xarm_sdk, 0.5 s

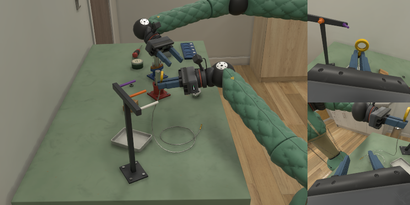R 845 129 246, -72 53 -44, 56 82 7, 56. L 852 351 254, 97 21 -14, 22 -98 4, 8. Camera 627 1338 775, 22 -84 -50, -97 -22 -5
right.set_servo_cartesian([845.2, 129.5, 246.4, 170.4, -63.6, 154.4])
right.set_gripper_position(435)
left.set_servo_cartesian([851.8, 351.4, 254.1, 165.8, -81.7, 26.6])
left.set_gripper_position(63)

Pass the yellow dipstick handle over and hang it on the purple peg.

right.set_servo_cartesian([845.1, 129.6, 246.5, 170.4, -63.6, 154.4])
left.set_servo_cartesian([885.0, 385.0, 266.5, 177.0, -75.8, 36.1])
left.set_gripper_position(0)
